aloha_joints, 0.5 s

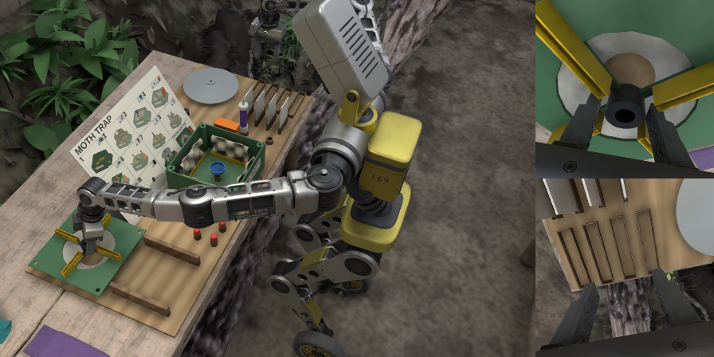R joints 114 65 -106 94 -80 95 -62, 446 -364 217, 0 0 -100, 100 1 0, 55. L joints 87 37 -104 34 -90 68 -135, 622 465 75, 20 20 -96, -71 70 0, 47. Torso joints 349. Base. Camera -113 1003 1289, 24 -60 -76, -92 -40 3
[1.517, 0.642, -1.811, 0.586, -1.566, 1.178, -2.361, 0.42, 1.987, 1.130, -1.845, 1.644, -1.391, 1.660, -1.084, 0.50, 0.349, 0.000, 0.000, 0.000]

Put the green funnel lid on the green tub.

[1.579, 0.669, -1.813, 0.640, -1.578, 1.232, -2.345, 0.24, 1.988, 1.133, -1.845, 1.647, -1.391, 1.660, -1.084, 0.50, 0.349, 0.000, 0.000, 0.000]
